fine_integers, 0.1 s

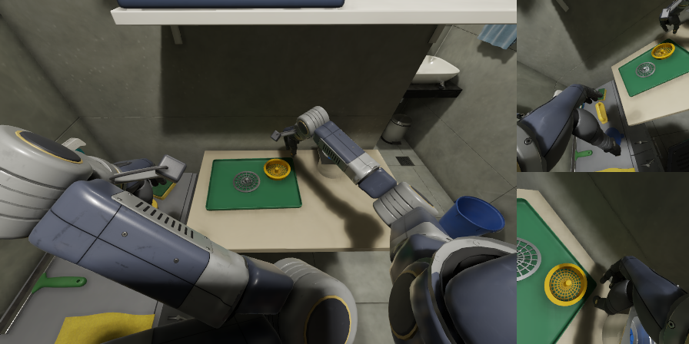R 659 -268 126, 1 -11 -99, 100 8 0, 16, tips 15 25 124, 15 69 126, 6 43 74, -10 40 66, -22 40 59. L 363 128 327, 0 0 -100, -100 0 0, 96, tips 15 12 123, 21 -106 124, 4 -106 125, -13 -107 122, -28 -104 102. Base. Camera 111 -19 659, 65 -14 -75, -22 -98 0
65876,-26757,12573,20799,22453,-1103,1600,1507,2494,12449,1530,6861,12591,620,4325,7400,-992,4032,6557,-2160,3956,5904,36254,12763,32749,22211,-22217,-55,9600,1507,1200,12308,2109,-10567,12423,401,-10620,12530,-1253,-10690,12154,-2813,-10438,10222,0,0,0

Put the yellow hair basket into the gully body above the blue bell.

66274,-23526,9322,20368,22852,-1078,1608,1528,2488,12447,1482,6869,12581,609,4340,7432,-997,4032,6564,-2185,3967,5884,36255,12774,32725,22205,-22215,-36,9600,1507,1200,12308,2109,-10566,12423,401,-10620,12530,-1253,-10690,12154,-2813,-10438,10222,9,5,0
